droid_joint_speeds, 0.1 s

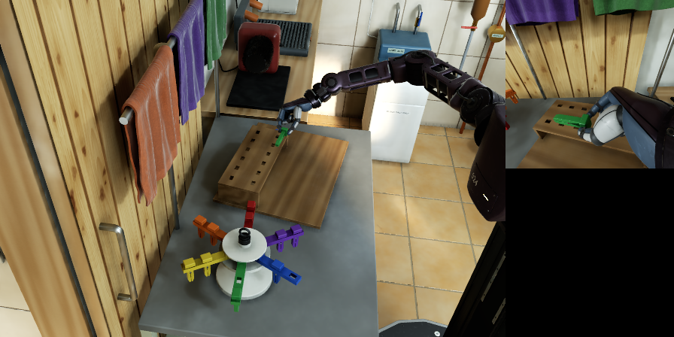R joints 30 82 -47 79 128 -25 7, 514 -447 178, 33 63 -70, 89 -46 0, 8, tips 13 24 104, 13 52 105, 5 37 53, -9 35 48, -18 35 43. Torso joints 753. Base. Camera 714 805 1093, -6 -76 -65, -100 7 2

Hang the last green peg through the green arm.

[-0.01, -0.04, 0.03, -0.09, 0.06, -0.06, -0.09, 1.00, 0.000, 0.000, 0.000, 0.000, 0.000, 0.000, 0.000, 0.000, 0.000, 0.000, 0.000, 0.000, 0.000, 0.000, 0.000, 0.000, 0.026, 0.234, -0.14]
